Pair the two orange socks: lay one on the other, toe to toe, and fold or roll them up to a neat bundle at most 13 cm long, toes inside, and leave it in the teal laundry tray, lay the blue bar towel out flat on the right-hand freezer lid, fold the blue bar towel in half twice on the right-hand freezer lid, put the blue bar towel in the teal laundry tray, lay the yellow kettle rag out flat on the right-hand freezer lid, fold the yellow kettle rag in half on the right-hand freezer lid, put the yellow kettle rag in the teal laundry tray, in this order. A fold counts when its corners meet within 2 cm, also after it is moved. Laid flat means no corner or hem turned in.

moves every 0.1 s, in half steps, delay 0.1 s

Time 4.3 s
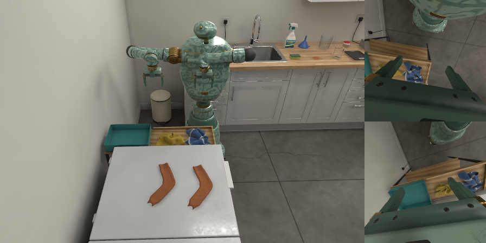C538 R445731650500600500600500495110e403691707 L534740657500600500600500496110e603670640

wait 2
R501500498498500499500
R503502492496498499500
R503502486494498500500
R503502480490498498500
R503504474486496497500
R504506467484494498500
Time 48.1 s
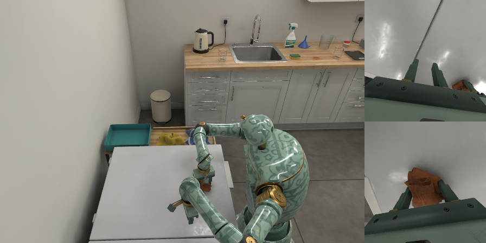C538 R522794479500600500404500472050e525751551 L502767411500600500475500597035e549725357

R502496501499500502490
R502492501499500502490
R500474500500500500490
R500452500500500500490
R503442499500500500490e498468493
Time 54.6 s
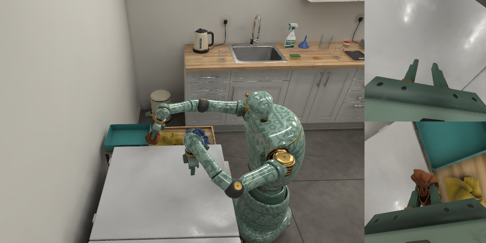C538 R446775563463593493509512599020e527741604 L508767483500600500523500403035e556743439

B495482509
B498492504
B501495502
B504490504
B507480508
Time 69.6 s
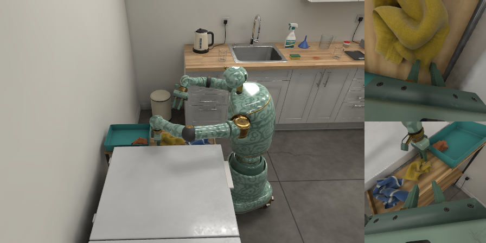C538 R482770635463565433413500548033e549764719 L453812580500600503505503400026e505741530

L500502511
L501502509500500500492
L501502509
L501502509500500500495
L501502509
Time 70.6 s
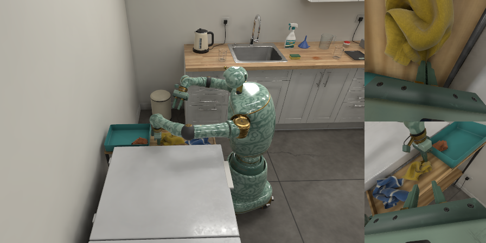C538 R482771635463565433413500548033e549764719 L453811584500600503505503400002e504740532

L517444506
L518450504
L511466504
L506484502
L502494501
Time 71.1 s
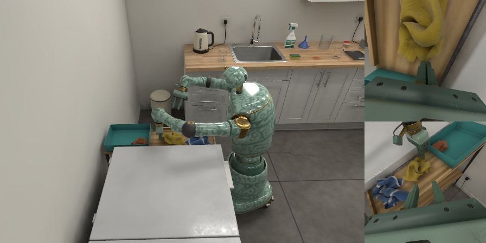C538 R482770635463564433413500548033e549764719 L457800585500600503505503400002e505734530

hold
hold
hold
R492486497495494502500 L528460510500500511500
R484474496490490503500 L555420518498500523500
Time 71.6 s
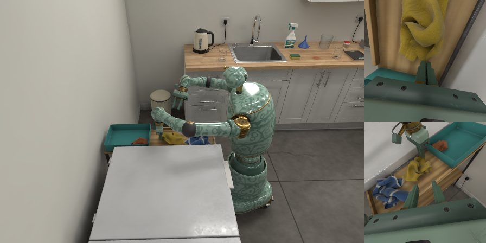C538 R482770635463564433412500548033e549764718 L457799586499600503505503400002e506732529

R482468496488488504500 L565400520498500529500
R482470498488488504500 L563400521498500529500
R480472497488488504500 L555398518499500527500
R480470497488488504500 L548396513499500527500
R480468497488488504500 L540392508499500527500
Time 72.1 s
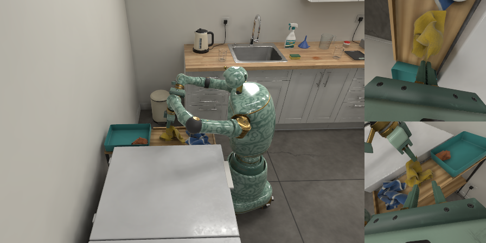C538 R476763634469555423407502538033e545763715 L472773591474596502504504400002e514715521

R482468498488490504500 L528390504499500525500
R480468497486490503500 L517390500499500525500
R481470495488488504500 L510390495497500526500
R482470496487488506500 L503392492497500526500
R482468498487490506500 L499394491497500525500
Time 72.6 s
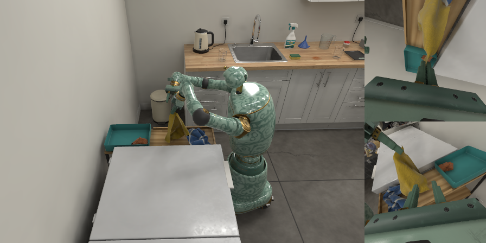C538 R471755633477545414404502527033e541762710 L477744591451587501503503400002e523700520

R482470498488490504500 L495396490499500525500
R480470497486490503500 L495394490499500527500
R480470497485490505500 L495396492499500527500e525474501
R484470498487490506500 L494398493497500525500e518482504
R490480498 L492402493497500525500e519480507
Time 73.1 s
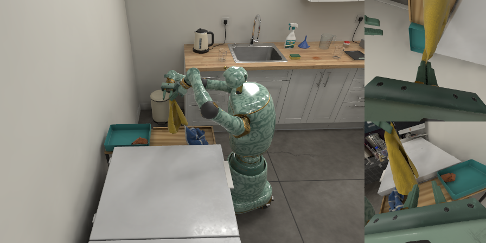C538 R466747633484533407401500517033e536759704 L476716589432573501502503400002e531691520

L492404493497500525500e516482508
L494402493497500525500e516482510
L494406493498500523500
L491408495498500523500
L491408495500500523500
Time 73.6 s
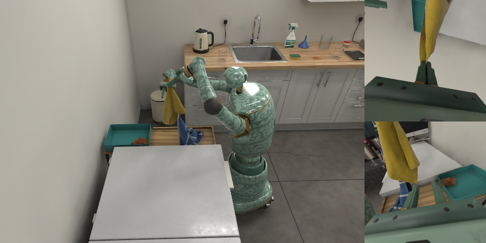C538 R465745632485531406401500516033e536759703 L473691587418557500501502400002e537686522

L493410495500500523500
L493414495498500523500
L493414495498500523500
L492418497499500521500
L492422497499498519500
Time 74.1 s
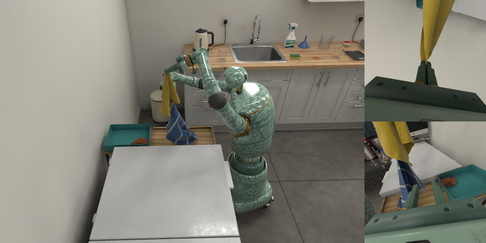C538 R465745632485531406401500516033e536759703 L471668586408540499501501400002e542681527

L492426497498500518500
L495428496498500518500
L495434496500500517500
L497444497499500515500
L496456499500500513500
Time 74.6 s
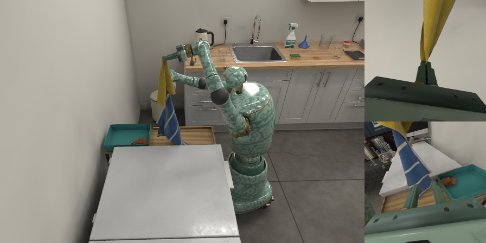C538 R465745632485531406401500516033e536759703 L468649585403526499501501400002e544678532

L499472497499500508500
L501486498
L502494501499500502500
hold
hold
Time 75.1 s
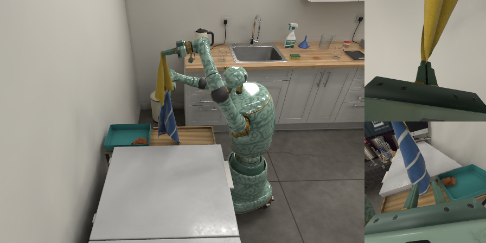C538 R465745632485531406401500516033e536759703 L468644585402521499501500400002e544678533

hold
hold
hold
hold
hold
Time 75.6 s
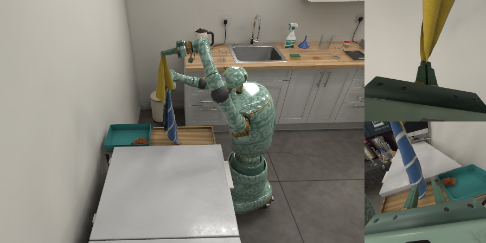C538 R465745632485531406401500516033e536759703 L468644585402521499501500400002e544678533

hold
L503498499
hold
hold
hold
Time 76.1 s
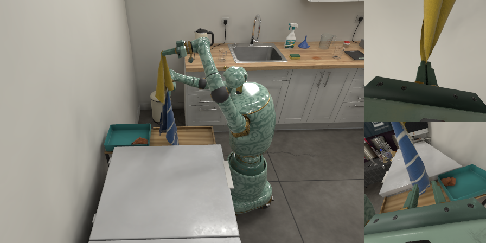C538 R465745632485531406401500516033e536759703 L468644585402521499501500400002e544678533

hold
hold
hold
hold
hold
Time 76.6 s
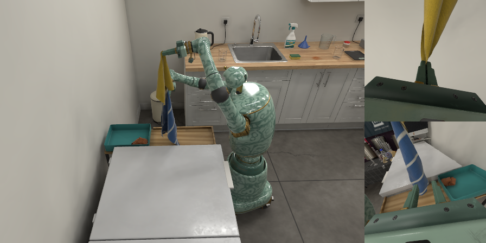C538 R465745632485531406401500516033e536759703 L468644585402521499501500400002e544678533

hold
hold
hold
hold
hold
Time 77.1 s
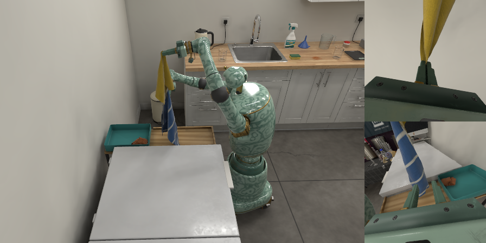C538 R465745632485531406401500516033e536759703 L468644585402521499501500400002e544678533

hold
hold
hold
hold
hold
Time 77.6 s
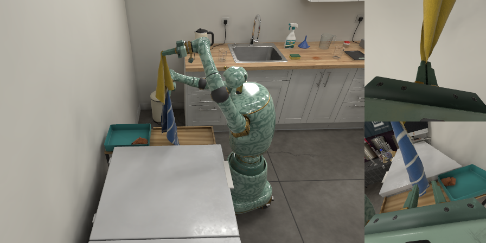C538 R465745632485531406401500516033e536759703 L468644585402521499501500400002e544678533

hold
L504500500503502499500
R510498497498494499500 L512500502516514497500
R519498494498490499500 L519498505530528494500e478522460
R525498490498488499500 L524496505536536488500
